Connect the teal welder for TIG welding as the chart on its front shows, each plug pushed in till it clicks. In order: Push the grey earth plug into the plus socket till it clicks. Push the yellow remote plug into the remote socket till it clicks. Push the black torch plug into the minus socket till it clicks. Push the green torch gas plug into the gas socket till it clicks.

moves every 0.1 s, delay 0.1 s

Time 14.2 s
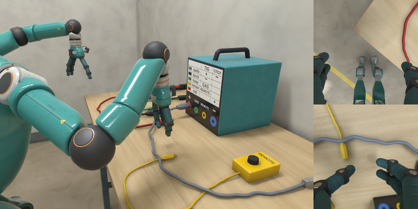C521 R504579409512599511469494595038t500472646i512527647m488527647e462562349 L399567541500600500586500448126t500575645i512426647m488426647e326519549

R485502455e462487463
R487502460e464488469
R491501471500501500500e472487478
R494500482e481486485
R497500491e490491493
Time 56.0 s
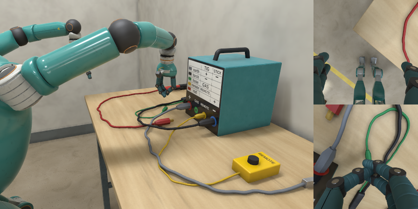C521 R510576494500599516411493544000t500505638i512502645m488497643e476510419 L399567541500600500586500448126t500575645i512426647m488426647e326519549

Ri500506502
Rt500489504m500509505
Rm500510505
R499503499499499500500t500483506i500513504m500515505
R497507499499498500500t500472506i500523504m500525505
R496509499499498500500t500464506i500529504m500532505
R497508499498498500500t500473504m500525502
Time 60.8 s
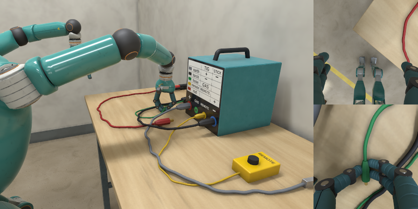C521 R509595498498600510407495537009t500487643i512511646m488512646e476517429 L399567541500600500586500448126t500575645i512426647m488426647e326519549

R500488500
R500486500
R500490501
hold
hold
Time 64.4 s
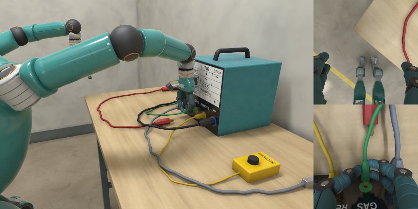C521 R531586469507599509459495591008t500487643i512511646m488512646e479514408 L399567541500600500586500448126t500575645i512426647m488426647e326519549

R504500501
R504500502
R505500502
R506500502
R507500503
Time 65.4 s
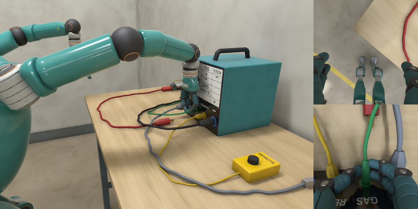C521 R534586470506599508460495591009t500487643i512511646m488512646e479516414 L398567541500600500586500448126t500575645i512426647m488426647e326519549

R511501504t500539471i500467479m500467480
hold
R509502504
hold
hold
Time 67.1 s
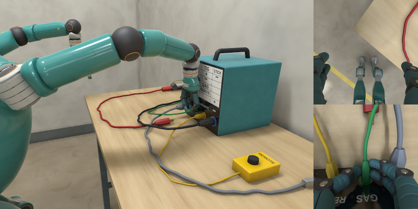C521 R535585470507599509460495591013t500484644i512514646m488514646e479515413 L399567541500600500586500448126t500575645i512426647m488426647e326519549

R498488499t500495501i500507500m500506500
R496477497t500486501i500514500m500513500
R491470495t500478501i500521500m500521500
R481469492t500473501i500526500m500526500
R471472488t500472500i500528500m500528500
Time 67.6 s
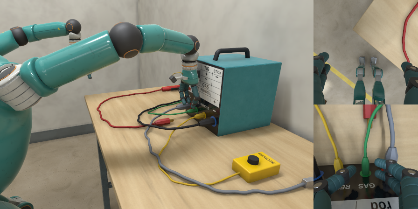C521 R533576469507599509459495591041t500470645i512527646m488527646e478512409 L399567541500600500586500448126t500575645i512426647m488426647e326519549

R465473487t500472500i500528500m500528500
R465475487t500472500i500528500m500525501
R468478488t500481500i500520500m500521500
R473482490i500512499
R481487493
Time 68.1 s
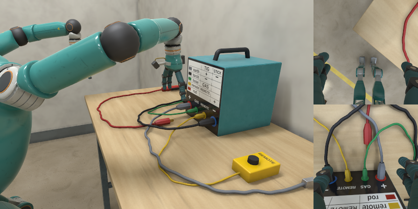C521 R514561462507599509459495591127t500426646i512572647m488572647e478514388 L399567541500600500586500448126t500575645i512426647m488426647e326519549

R488492495
R494496497
hold
R500500500
hold
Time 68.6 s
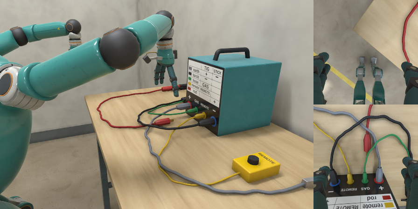C521 R509558460507599509459495591127t500425646i512574647m488574647e478515386 L399567541500600500586500448126t500575645i512426647m488426647e326519549

hold
hold
hold
hold
hold
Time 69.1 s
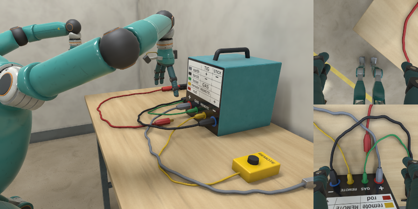C521 R509558460507599509459495591127t500425646i512574647m488574647e478515386 L399567541500600500586500448126t500575645i512426647m488426647e326519549

hold
hold
hold
hold
hold
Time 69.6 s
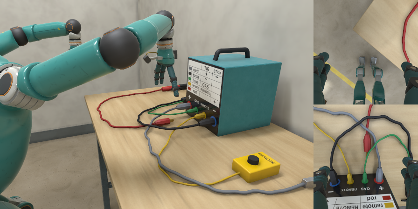C521 R509558460507599509459495591127t500425646i512574647m488574647e478515386 L399567541500600500586500448126t500575645i512426647m488426647e326519549

done
